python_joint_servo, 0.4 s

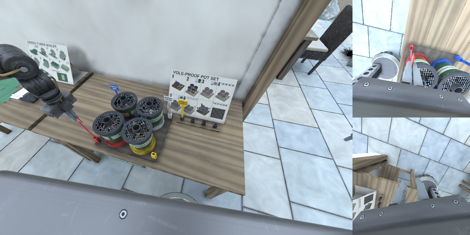R joints 114 9 103 102 69 20 44, 411 -579 341, 0 0 -100, -91 -42 0, 26. L joints 122 71 -136 103 -74 6 21, 418 547 259, 0 0 -100, 99 -13 0, 1. Torso joints 824. Base. Camera 124 11 751, 60 9 -80, 14 -99 0
right.servo_j([1.981, 0.151, 1.796, 1.772, 1.206, 0.343, 0.767])
right.gripper.move(0.026)
left.servo_j([2.136, 1.247, -2.368, 1.797, -1.288, 0.110, 0.361])
left.gripper.move(0.001)
torso.move(0.824)
base.move(0.000, 0.000, 0.000)

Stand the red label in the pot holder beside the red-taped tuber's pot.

right.servo_j([1.977, 0.152, 1.799, 1.770, 1.204, 0.340, 0.769])
left.servo_j([1.966, 1.268, -2.266, 1.774, -1.230, 0.052, 0.339])
left.gripper.move(0.000)
torso.move(0.826)
